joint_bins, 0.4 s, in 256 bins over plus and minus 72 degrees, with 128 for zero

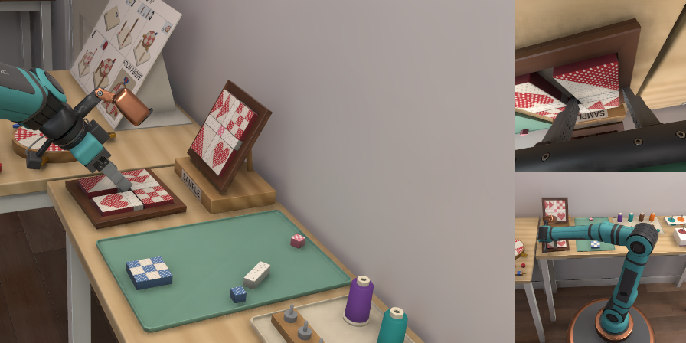R joints -80 -10 123 -45 49 80, 274 523 33, 59 28 -75, -43 90 0, 66. Camera 366 -694 635, 13 90 -43, 99 -10 9

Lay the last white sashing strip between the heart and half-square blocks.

128 128 127 129 129 127 165
